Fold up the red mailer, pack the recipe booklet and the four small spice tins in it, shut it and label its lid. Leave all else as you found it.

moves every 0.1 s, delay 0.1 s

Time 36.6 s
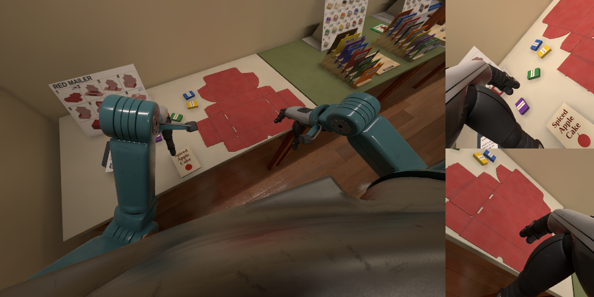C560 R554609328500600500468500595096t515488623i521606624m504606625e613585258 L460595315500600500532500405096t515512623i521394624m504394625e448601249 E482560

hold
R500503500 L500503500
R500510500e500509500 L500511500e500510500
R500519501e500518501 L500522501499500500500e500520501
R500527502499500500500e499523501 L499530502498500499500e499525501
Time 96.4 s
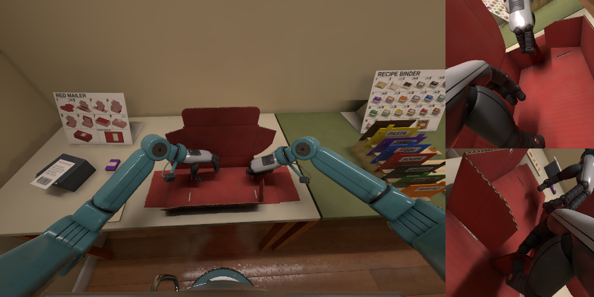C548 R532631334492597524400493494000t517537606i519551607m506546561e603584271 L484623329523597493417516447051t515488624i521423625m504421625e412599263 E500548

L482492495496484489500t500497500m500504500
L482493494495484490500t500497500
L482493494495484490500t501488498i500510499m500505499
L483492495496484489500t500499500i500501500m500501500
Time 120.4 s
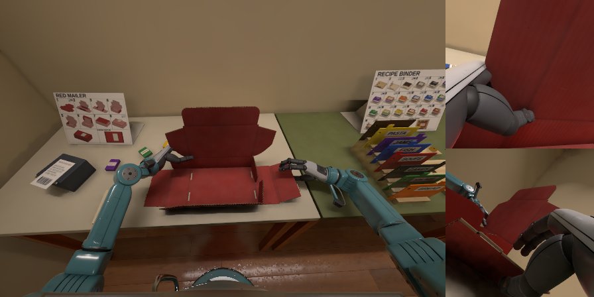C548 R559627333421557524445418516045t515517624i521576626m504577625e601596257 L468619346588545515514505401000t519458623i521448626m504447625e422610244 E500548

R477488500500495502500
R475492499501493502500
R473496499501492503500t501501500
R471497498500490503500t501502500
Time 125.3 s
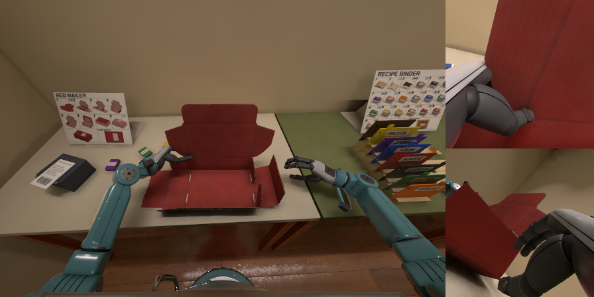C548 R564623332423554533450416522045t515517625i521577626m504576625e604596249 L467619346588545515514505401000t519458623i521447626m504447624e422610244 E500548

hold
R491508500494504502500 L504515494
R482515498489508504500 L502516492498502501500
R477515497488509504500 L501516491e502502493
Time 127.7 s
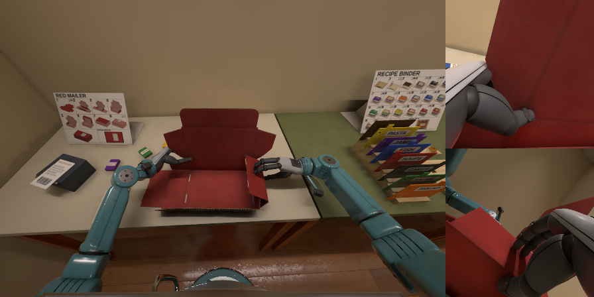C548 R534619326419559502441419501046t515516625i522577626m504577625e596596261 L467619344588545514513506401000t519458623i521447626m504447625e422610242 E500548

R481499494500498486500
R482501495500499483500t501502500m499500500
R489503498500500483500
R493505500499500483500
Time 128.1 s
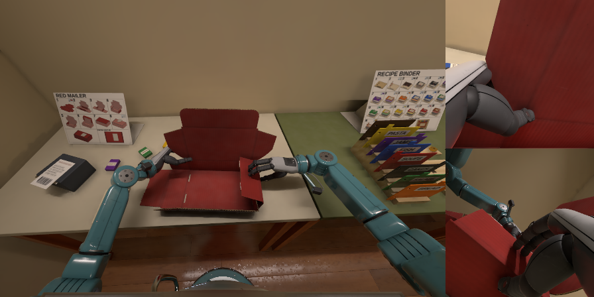C548 R529619324432573501427432500046t515517625i522577626m504578625e600594261 L467619344588545514512506401000t519458623i521447626m504447625e422610242 E500548

R494507500499500483500
R494508500499500483500e508488510
R495508500500500483500t500499500m501498500
R497507500500500489500m501497500
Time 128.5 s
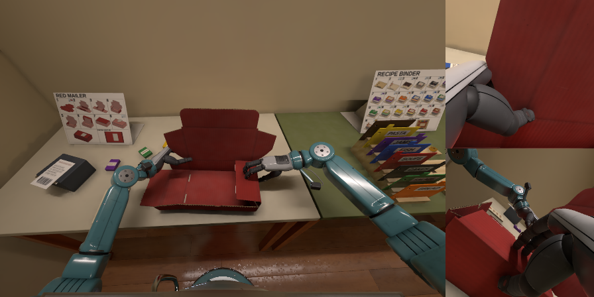C548 R528621324451587501413451500045t515518625i522577626m503578625e604589265 L467619344588545514512506401000t519458623i521447626m504447625e422610242 E500548

Ri499500500
Rm501497500
hold
hold
R501506499499500503500m501497501
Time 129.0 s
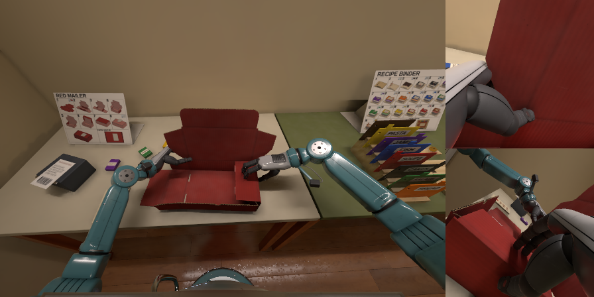C548 R528621324456590502410456500046t515517625i521577625m504578624e604589265 L467619344588545514512506401000t519458622i521447626m504446625e422610242 E500548

R502504497499501508500
R502501495499501511500i500499500m501496501
R502499496500501511500
R501499499500501507500
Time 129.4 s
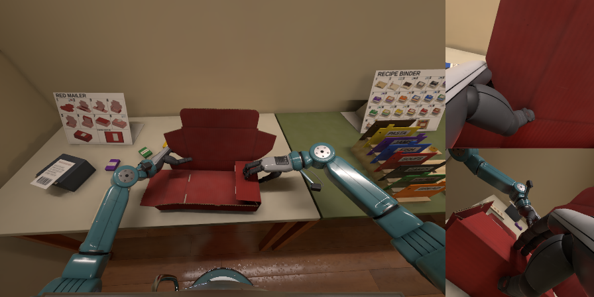C548 R528621323445583502417445502045t515517625i521577625m505576626e604592260 L467619344588545514512506401000t519458622i521447626m504446625e422610242 E500548

hold
hold
hold
R498503501499500495500m500500499
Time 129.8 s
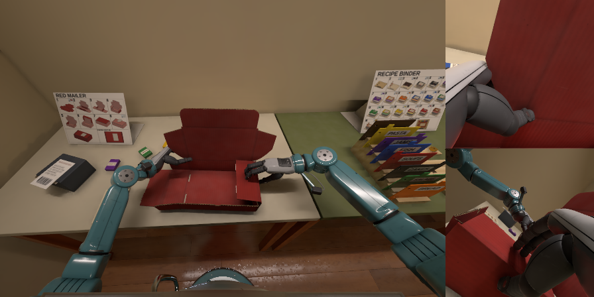C548 R528620322441581502419441502045t515516625i521577625m505575626e603592260 L467619344588545514512506401000t519458623i521447626m504446625e422610242 E500548

R497505501499500490500
R496507501499500487500m499501500
R496509501499500487500
R497507501500500491500
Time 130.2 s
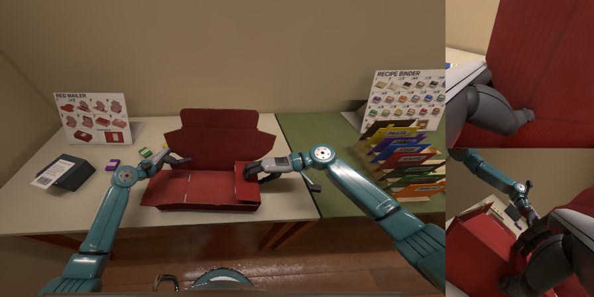C548 R527621323452588502412452503045t515517625i521577625m505576624e605589263 L467619344588545514512506401000t519458622i521447626m504446625e422610242 E500548

hold
hold
R501504501499500505500m499501502
R503501501499500510500m499501503
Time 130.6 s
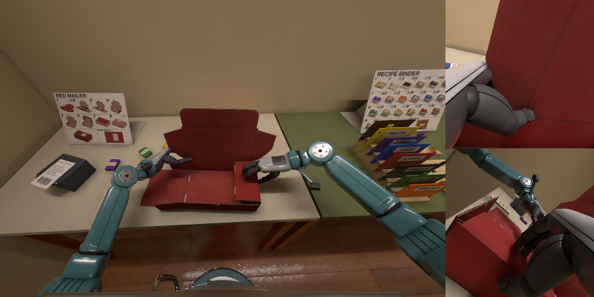C548 R527621323455589502411455502045t515517625i521577625m504576624e605589263 L467619344588545514512506401000t519458622i521447626m504446625e422610242 E500548

R501500501499500508500
R497501501
R495501501
R495502501
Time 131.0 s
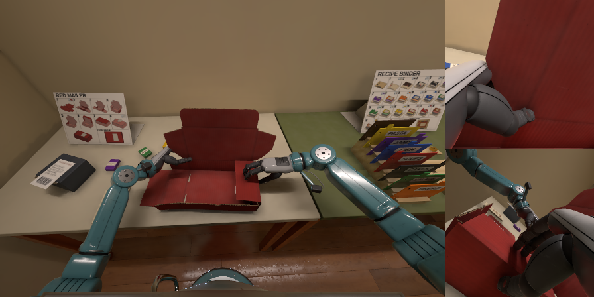C548 R527621322447585502415447502046t515516625i521577625m504577627e604591261 L467619344588545514512506401000t519458622i521447626m504446625e422610242 E500548

R496503501500500496500
R496505501500500493500t500502500m500500499
R496506501499500492500
R496508501499500492500
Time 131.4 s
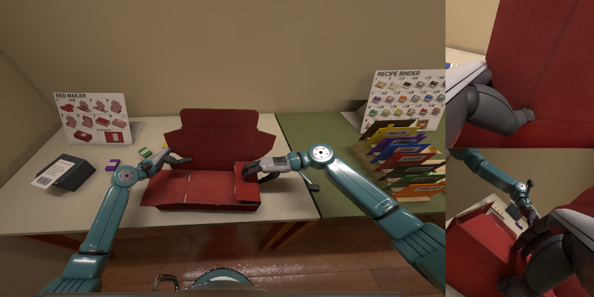C548 R526621323452588502412452502047t515515625i521577625m504577625e604590263 L467619344588545514512506401000t519458622i521447626m504446625e422610242 E500548

R497508501499500494500t499503500
Rm500500501
Rt499504499
hold
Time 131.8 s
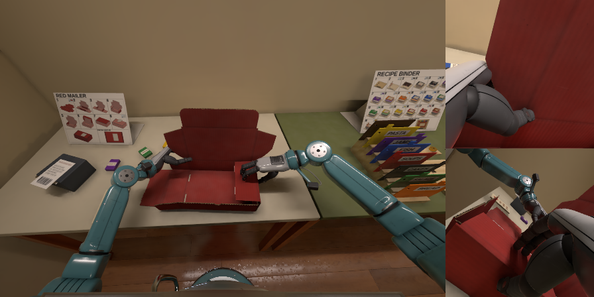C548 R526621323456590502410456503047t515516625i521577625m504577624e604589264 L467619344588545514513506401000t519458622i521447626m504446625e422610242 E500548

hold
R501503500499499505500 L500516497
R504496500500499511500m501499501 L500516498
R504496500500500509500 L500516499
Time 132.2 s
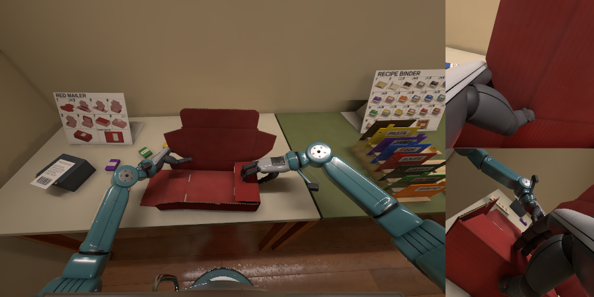C548 R527621322450587501413450502046t514517624i521577626m504578626e604591262 L467619344588545514512506401000t519458622i521447626m504446625e422610242 E500548

Rm501498501 L500516500
R498501502500500501500t501503501m500498500
R497502502500500500500
R497503501500500497500
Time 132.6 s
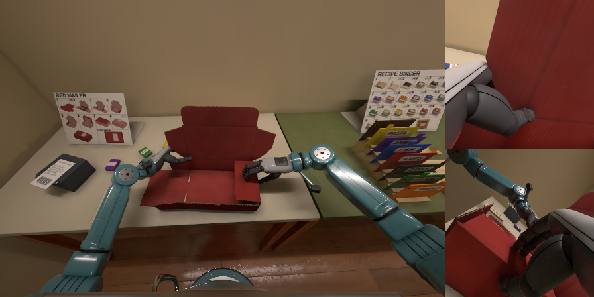C548 R527621322447585501415447502044t515518625i521577626m505577626e604591261 L467619345588545513512506401000t520458622i521447626m504447625e422610243 E500548

R497504501500500493500t500502500e504493505
R497506501500500491500t500501500m499499499
R497507501499500492500
R498505501499500495500t500499500
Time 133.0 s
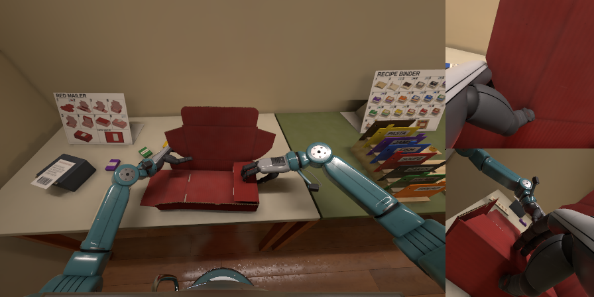C548 R526622322456590501410456502043t515519625i521577626m504577625e605589264 L467619345588545513512506401000t520458622i521447626m504447625e422610243 E500548

hold
hold
R498505501500500492500t500499500
R497508501499500484500
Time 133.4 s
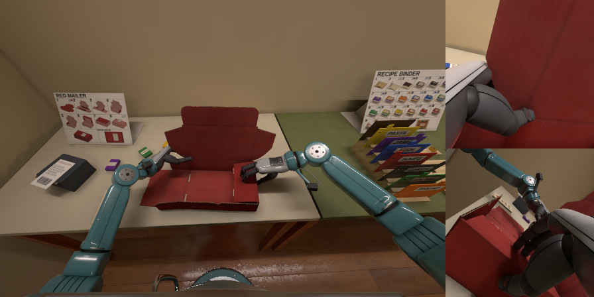C548 R526623322461592501408461502044t515518625i521577625m504577625e605588265 L467619345588545514512506401000t520458622i521447626m504447625e422610243 E500548

R496509501499500481500m501499500
R497509502500501482500m501500500
R498509502506501486500
R499509502512501492500
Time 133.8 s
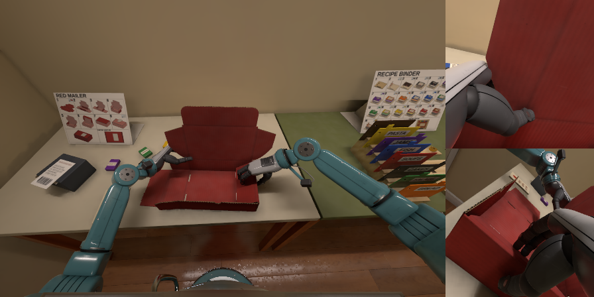C548 R526627323485599504401485503045t515517625i521577625m505577625e604585270 L467619345588545513512506401000t520458622i521447626m504447625e422610243 E500548

R501508503517500496500 L500516497
R501508503518500497500
R501507504519501497500
R501506504519501498500
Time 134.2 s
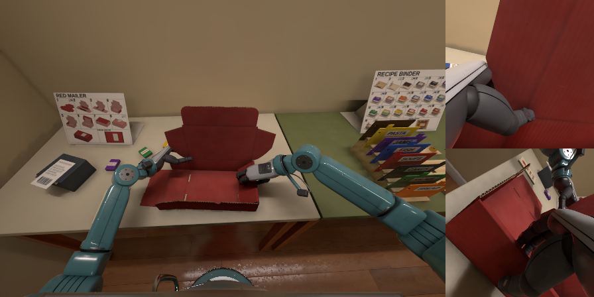C548 R526629324489595529401489500045t515517625i521578625m505577625e607586265 L467619345588545513512506401000t520458622i521447626m504447625e422610243 E500548

R502506505519499499500i500498500
R501506505519498501500
R501505505519499501500
R502505505520499501500i500497500
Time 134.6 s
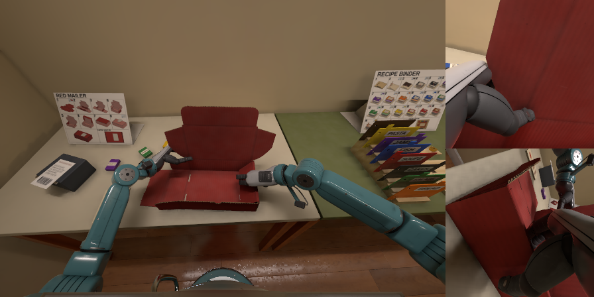C548 R526630326488584553401489495045t515517625i521578626m505577625e609588258 L467619345588545513512506401000t520458622i521447626m504447625e422610243 E500548

R502505506520499501500
R502505506519498501500i500496499
R501506505515499501500
R501509504510499501500
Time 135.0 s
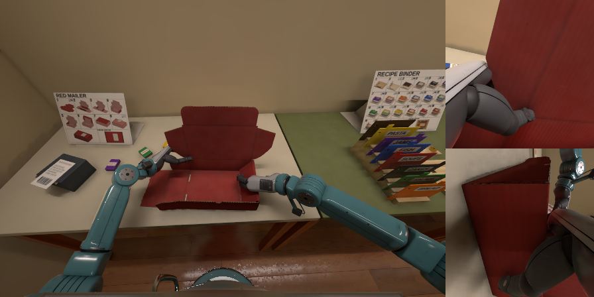C548 R526631329485567573401489490045t515517625i521577625m505577625e610590252 L467619345588545514512506401000t520458622i521447626m504447625e422610243 E500548

R500511503506500500500i500497500
R499512502
R498512501500500499500
R496512501
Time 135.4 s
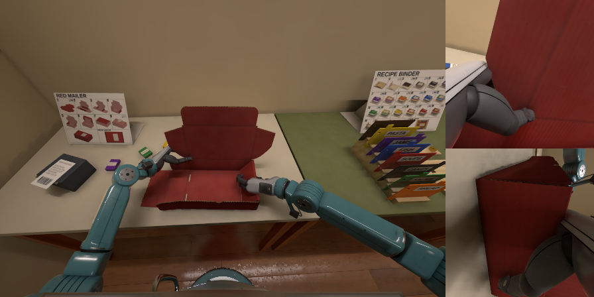C548 R525632329484564575401488489044t515517625i521576625m505577625e610591252 L467619345588545514513506401000t520458622i521447626m504447625e422610244 E500548

hold
hold
Ri500500501
hold
